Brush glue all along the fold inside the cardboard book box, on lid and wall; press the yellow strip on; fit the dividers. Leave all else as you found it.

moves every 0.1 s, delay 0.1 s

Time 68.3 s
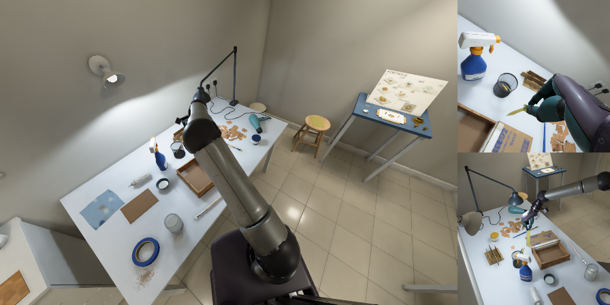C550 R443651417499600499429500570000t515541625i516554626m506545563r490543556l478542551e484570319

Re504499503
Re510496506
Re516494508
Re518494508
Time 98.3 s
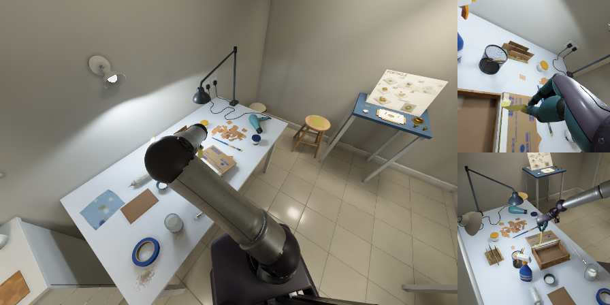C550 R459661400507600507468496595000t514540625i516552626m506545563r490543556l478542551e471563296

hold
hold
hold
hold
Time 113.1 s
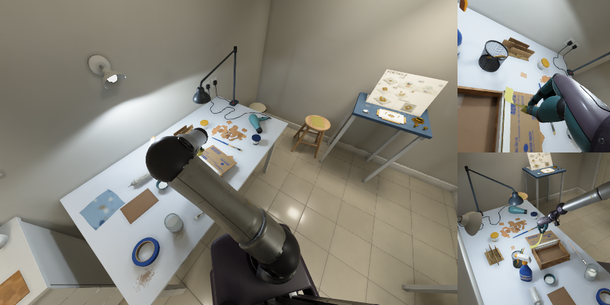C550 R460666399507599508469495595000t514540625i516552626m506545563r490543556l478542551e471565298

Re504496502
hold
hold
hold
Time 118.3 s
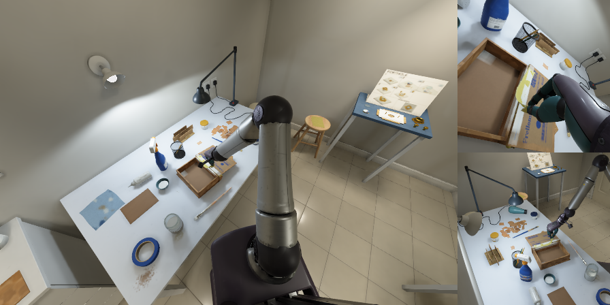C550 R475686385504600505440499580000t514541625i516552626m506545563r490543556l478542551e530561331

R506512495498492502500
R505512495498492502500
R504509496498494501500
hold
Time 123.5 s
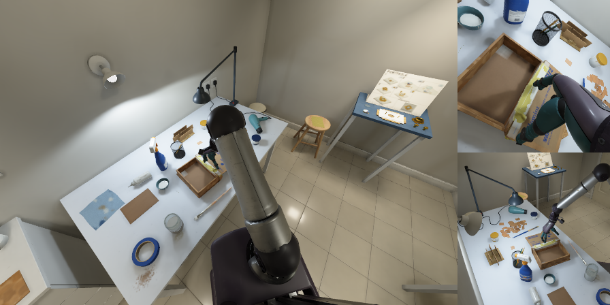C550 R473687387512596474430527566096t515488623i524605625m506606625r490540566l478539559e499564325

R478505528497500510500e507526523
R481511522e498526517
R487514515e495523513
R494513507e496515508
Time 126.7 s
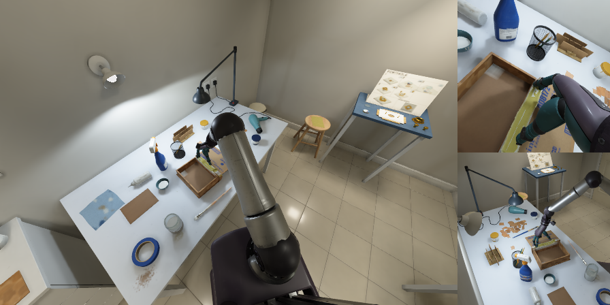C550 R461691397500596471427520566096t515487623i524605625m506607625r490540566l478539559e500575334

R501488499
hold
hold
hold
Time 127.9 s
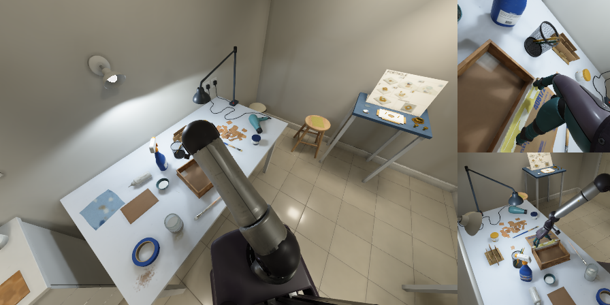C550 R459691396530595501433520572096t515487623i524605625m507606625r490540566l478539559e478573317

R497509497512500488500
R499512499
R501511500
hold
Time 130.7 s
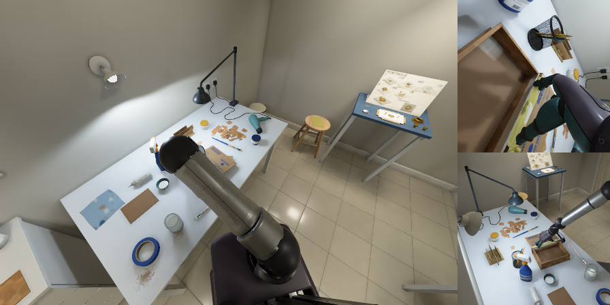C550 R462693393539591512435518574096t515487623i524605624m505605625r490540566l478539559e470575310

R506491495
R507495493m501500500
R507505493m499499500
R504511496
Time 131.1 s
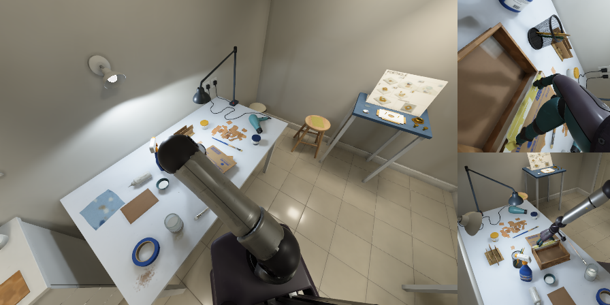C550 R464692391539591511435519574096t515487623i524605624m507607625r490540566l478539559e471573308

R502511498
hold
hold
R503504498
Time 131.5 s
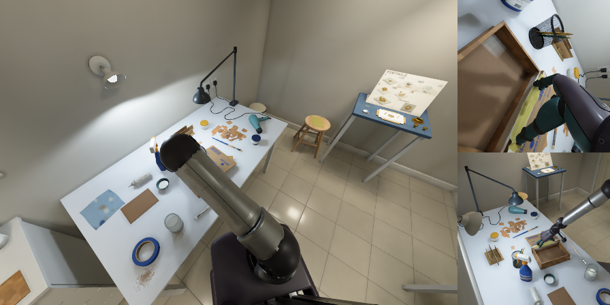C550 R463693392539591512435517574096t515487623i524605624m505605625r490540566l478539559e472573310

R503497498m503502501
R504490498
R506491495
R508495493
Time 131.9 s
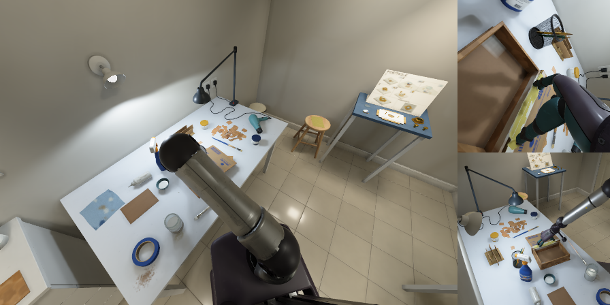C550 R464691391539591511435519574096t515487623i524605624m507607626r490540566l478539559e472572308

R507505493m499499500
R505512496
R503511499
hold
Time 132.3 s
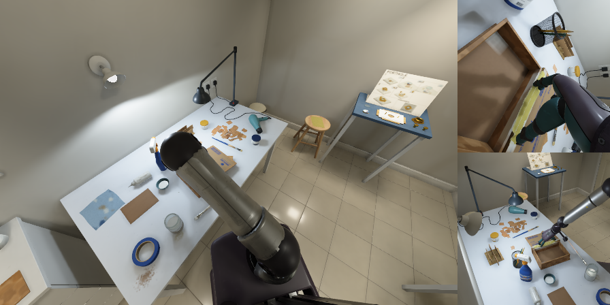C550 R466693390539591511435518574096t515487623i524605624m506606625r490540566l478539559e473572309

Rm501501500
R503504498m502502500
R503497498
R503490498
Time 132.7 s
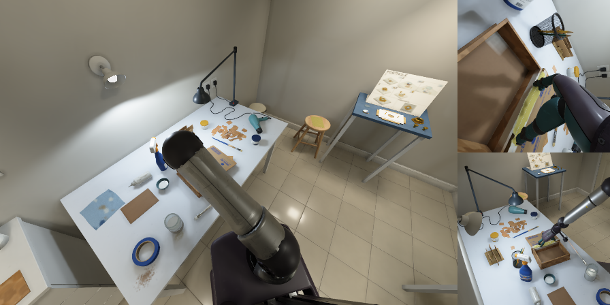C550 R465693390539591512435518574096t515487623i524605624m506606625r490540566l478539559e473571310

R502490499m502502501
R501492499
Rm500499500
Rm499499500
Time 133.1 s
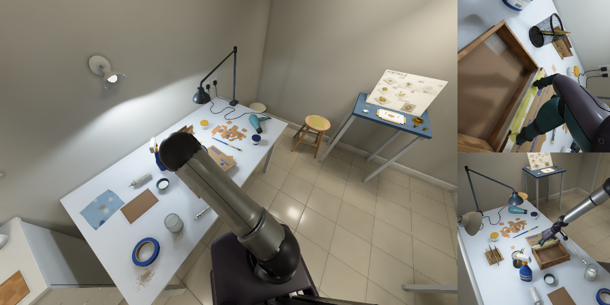C550 R466691389539591511436519574096t515487623i524605624m507607626r490540566l478539559e472571308

hold
R501499499
hold
R503500497
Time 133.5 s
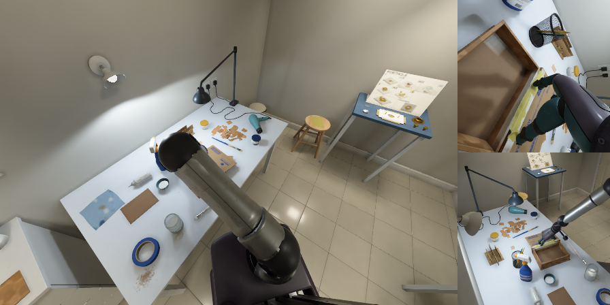C550 R466691389540591511435519574096t515487623i524605624m506607626r490540566l478539559e472571307

R506501494
R508505493
R506511495
R504513498
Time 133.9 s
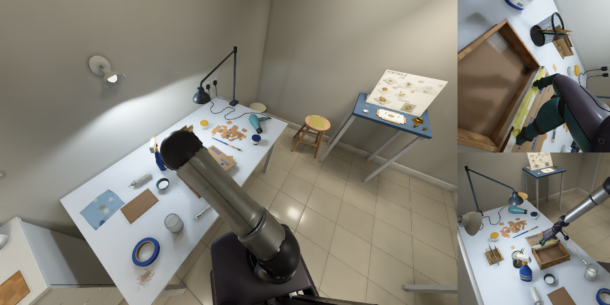C550 R467692388539591511436519574096t515487623i524605624m506607626r490540566l478539559e474570309

R502509499500499500500
hold
hold
R503501498m503502500
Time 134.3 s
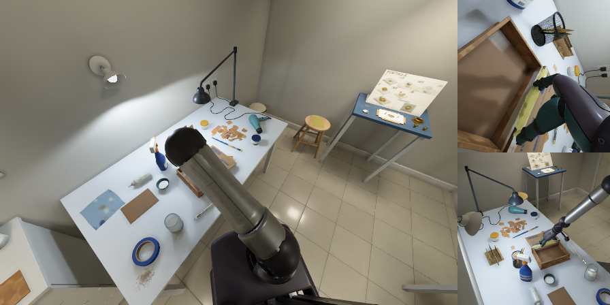C550 R467693388539591513435517574096t515487623i524605624m504605625r490540566l478539559e475570311

R503493498
R504490496m503503500
R506492494
R507499493m499500500
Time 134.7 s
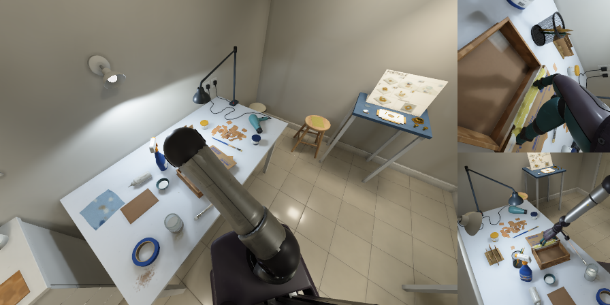C550 R468691387539591511435519573096t515487623i524605624m508608625r490540566l478539559e476568309

R506509495m499499500
R504513497
hold
hold
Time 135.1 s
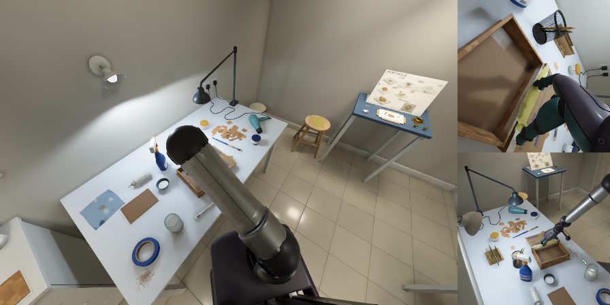C550 R469693386539591512435518574096t515487623i524605624m505606625r490540566l478539559e477568311

hold
R502501498m502501501
R503493498
R504490496m503501501
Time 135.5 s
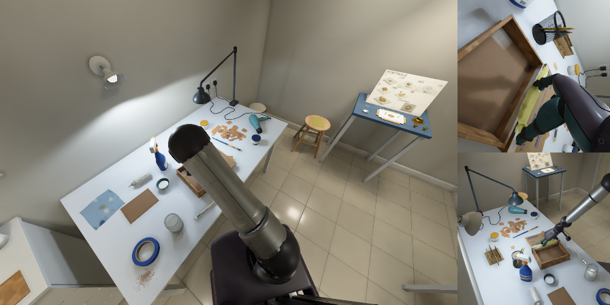C550 R469693386539591512435518574096t515487623i524605624m505606625r490540566l478539559e478568312

R507492494
R508500493m500499500
R506509495m499500500
R503512498m499500500
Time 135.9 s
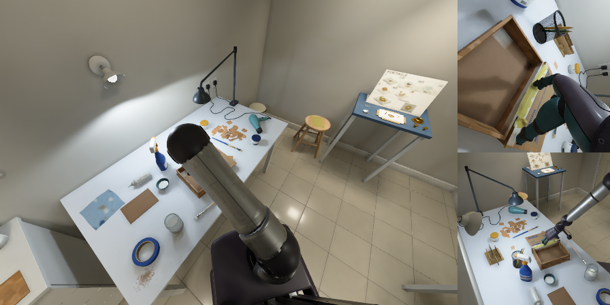C550 R471692384539591511435519573096t515487623i524605624m507606625r490540566l478539559e478566310

hold
R502506498
hold
R503501498m502503500
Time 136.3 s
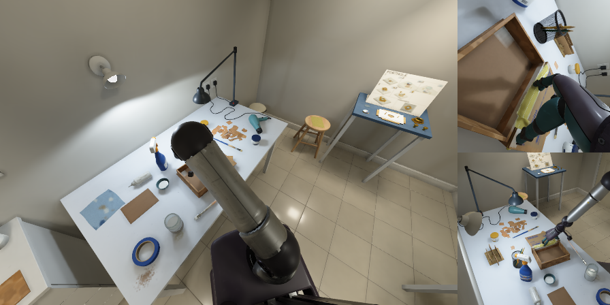C550 R471693385539591513435517574096t515487623i524605624m505604625r490540566l478539559e480566313

R503493498
R504490496m503503500
R506492494
R508500493m500500501
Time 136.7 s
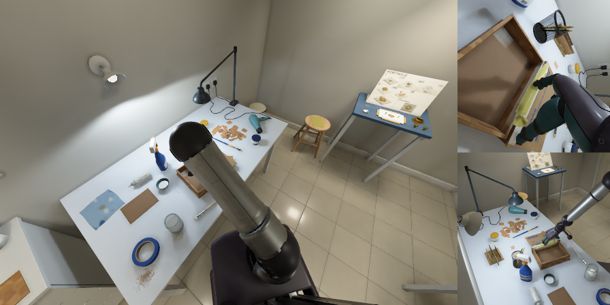C550 R471691384539591511435519573096t515487623i524605624m507607625r490540566l478539559e479565310

R506510495m499499500
R504512498
hold
R502506498
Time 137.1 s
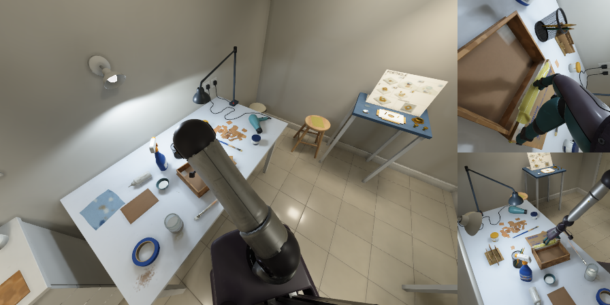C550 R473693383539591512435518574096t515487623i524605624m505606625r490540566l478539559e481565312

hold
R503501498m502501501
R503493498
R504490496m502502501
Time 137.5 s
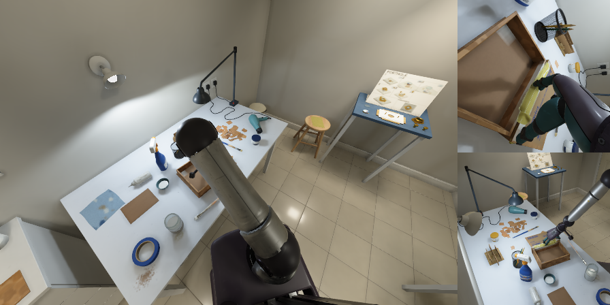C550 R473693383539591512435518574096t515487623i524605624m506606625r490540566l478539559e482564313

R507492493
R508500492m500499500
R507509495m499499500e504503508
R503512498
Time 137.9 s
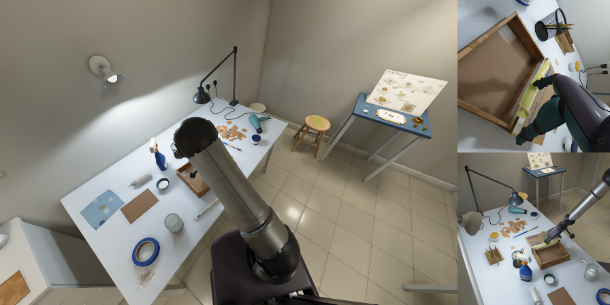C550 R475692381539591511435519573096t515487623i524605624m507607625r490540566l478539559e483563311

R501509499
hold
hold
R503500498m503503501
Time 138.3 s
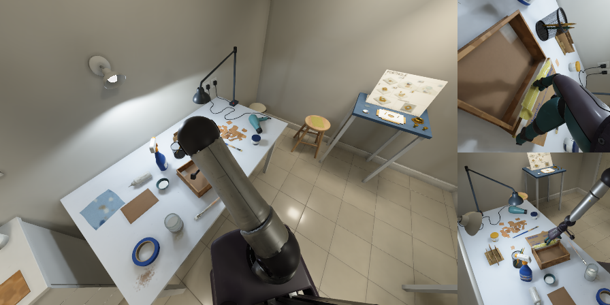C550 R474694381539591513435517574096t515487623i524605624m504604625r490540566l478539559e484564314

R503493498
R503489498m504504500
hold
R501494499m500500499
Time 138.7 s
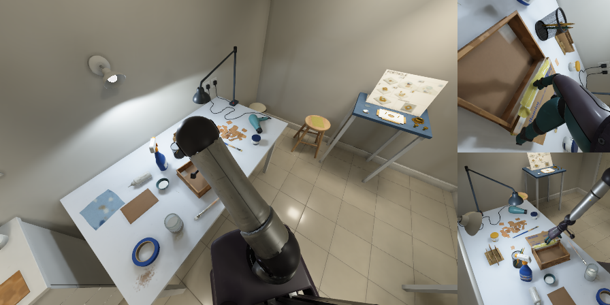C550 R475691380539591511435519573096t515487623i524605624m508608625r490540566l478539559e483563312

hold
Rm498499500
hold
R502499499499500501500
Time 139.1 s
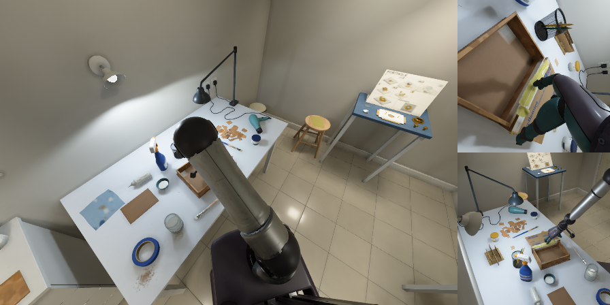C550 R475691380539591511435519573096t515487623i524605624m507607625r490540566l478539559e483562310

R506499497495500505500m500499500
R511497495491500509500
R514496495487501513500
R515495495486500514500
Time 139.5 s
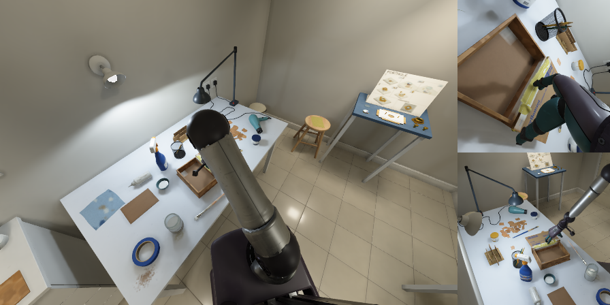C550 R477691379534594505434520572096t515487623i524605624m506606625r490540566l478539559e490560315

R514495494486500515500
R514495494486500515500
R514495494486500515500
R514496494485500515500
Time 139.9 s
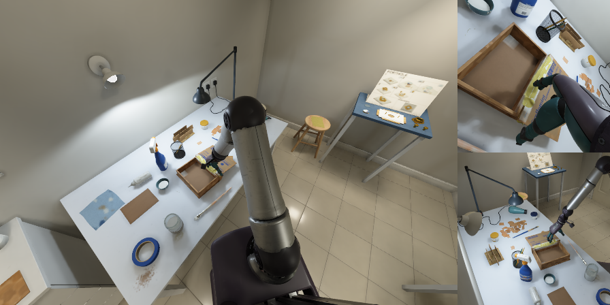C550 R480689377518598488430521569096t515487623i524605624m506606625r490540566l479539559e511557324

R515500493486500514500
R515505493488500512500
R511508495
R506510497496500504500
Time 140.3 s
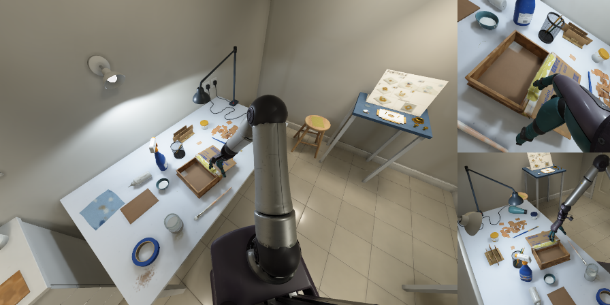C550 R484690374503596473427520565096t515487623i524605624m506606625r490540566l478539559e526560330

R503508500
R504505502
R504504501
R503504500m499501501
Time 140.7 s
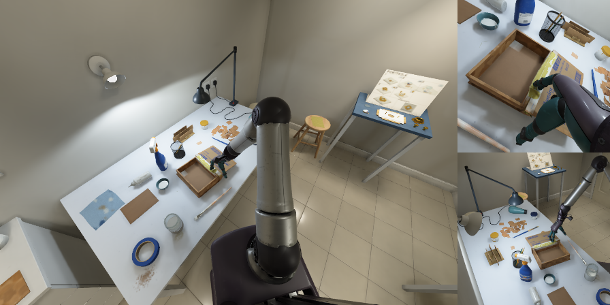C550 R485692374500596471427519565096t515487623i524605624m508606625r490540566l478539559e530563333

hold
hold
Rm497502501
R502503499
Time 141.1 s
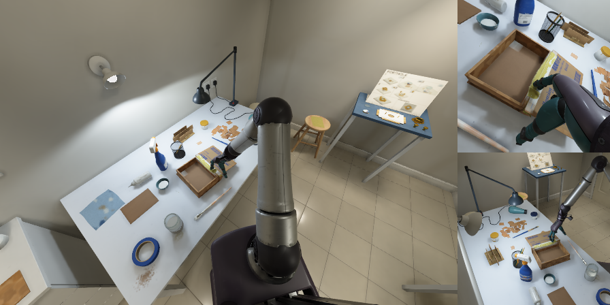C550 R486692375499596472426519565096t515487623i524605624m508605625r490540566l478539559e530563333

R502497499m496503501
R502492499
R501491499
hold
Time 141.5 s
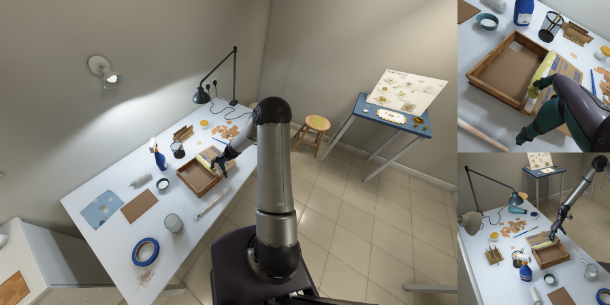C550 R486690374500596471427520565096t515487623i524605624m504608626r490540566l478539559e529561331

Rm501499499
Rm502498499
hold
hold
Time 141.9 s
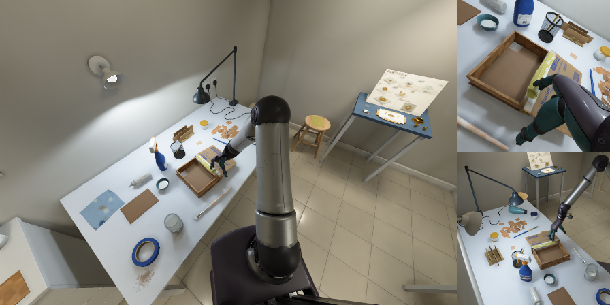C550 R486690374501596471427520565096t515487623i524605624m506606625r490540566l478539559e528561331

R496499500505500495500
R491498501510500490500
R487498501514500487500
R487498502515500486500
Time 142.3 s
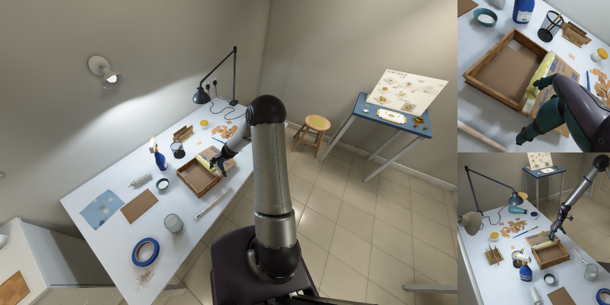C550 R484690375507597477428521566096t515487623i524605624m506606625r490540566l478539559e525560330

R488498502515500486500
R487498502515500486500
R487498502515500486500
R487499502515500486500
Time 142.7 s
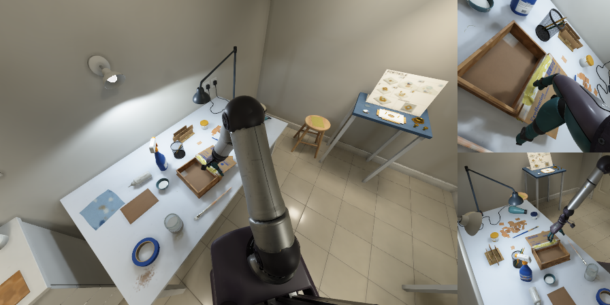C550 R480689377525597497432520571096t515487623i524605624m506606625r490540566l478539559e505557321

R488504502514500487500
R490509502512500489500
R494514501508500492500
R498516501
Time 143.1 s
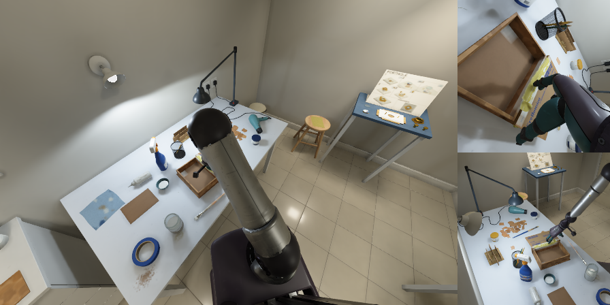C550 R477691378537592509435519573096t515487623i524605624m506606625r490540566l478539559e491559314

R501512500
hold
R503506498m502503501
R502504498
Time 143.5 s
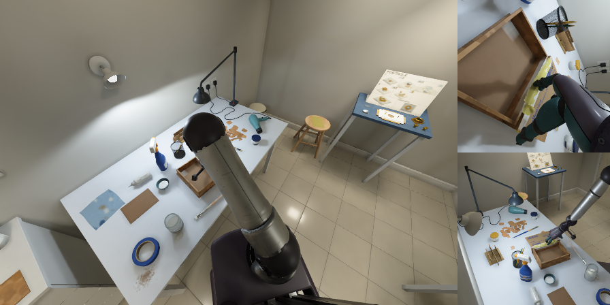C550 R476694379539591513435517574096t515487623i524605624m505604624r490540566l479539559e487562315

R503497498
R504491497m503505501
R506492495
R508496492m500501500
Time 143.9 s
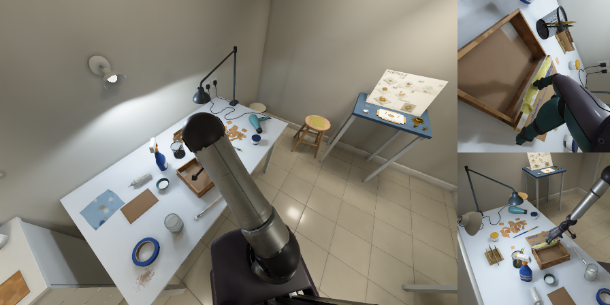C550 R477692379539591512435518574096t515487623i524605624m507608626r490540566l478539559e487561314

R508505493m499499500e504501505
R505511496m499498500e503506510
R502511498e500507508
Rm501499500e500505505
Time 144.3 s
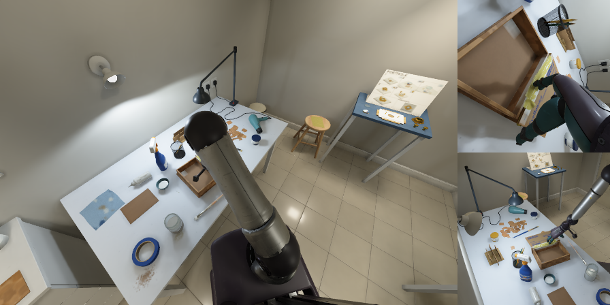C550 R478693377539591512435518574096t515487623i524605624m505606625r490540566l478539559e488561314

hold
R503505497m502501500
R503498497m503501500
R503491497m503502501
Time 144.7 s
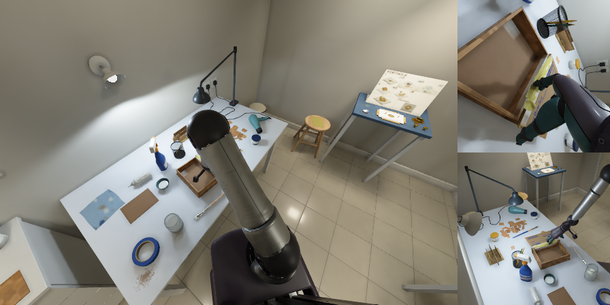C550 R478693377539591513435517574096t515487623i524605624m505606625r490540566l478539559e489561315

R506491495m503501501
R508495493
R508505494m499499500
R505512496
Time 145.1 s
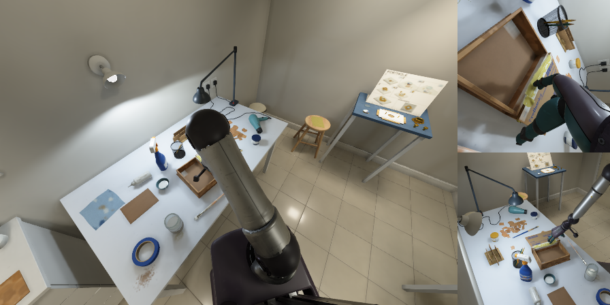C550 R480691376539591511435519574096t515487623i524605624m508607626r490540566l478539559e489559313

R502511498
hold
R502506498
R503504498m503502501
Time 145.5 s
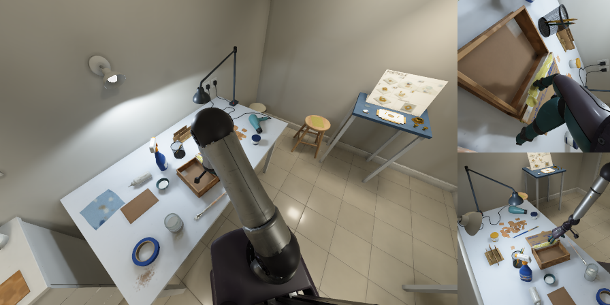C550 R480693376539591513435517574096t515487623i524605624m504605625r490540566l479539559e491560317

R503497498
R503491497
R505491495m503502500e495494489
R508496493m501500500e500495495
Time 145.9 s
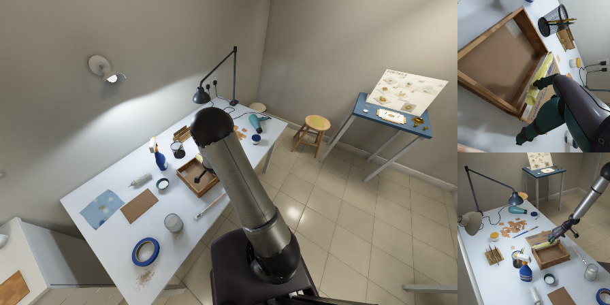C550 R480692375539591512435518574096t515487623i524605624m507607626r490540566l478539559e492559315

R508505493m499499500e503501505
R505512496e503507511
R502511498e502507510
Re500506506
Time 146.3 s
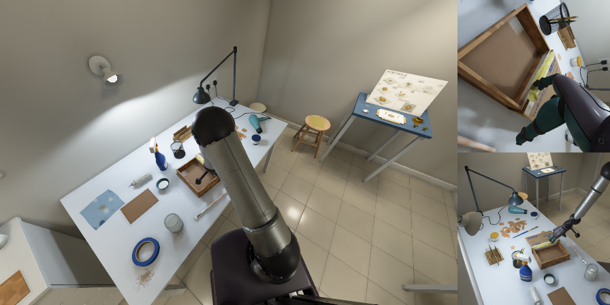C550 R481693374539591512435518574096t515487623i524605624m505605625r490540566l479539559e493559316

Rm502502500
R503504498
R503497498m503503500
R503491498m504503501
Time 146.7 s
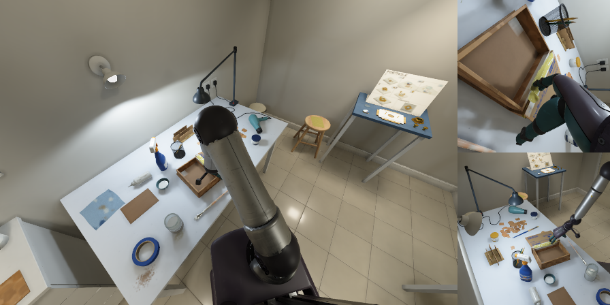C550 R482693374539591513435517574096t515487623i524605624m505606625r490540566l478539559e493559317

R505491495
R507495493m501500500
R508505494m499499500
R505512496
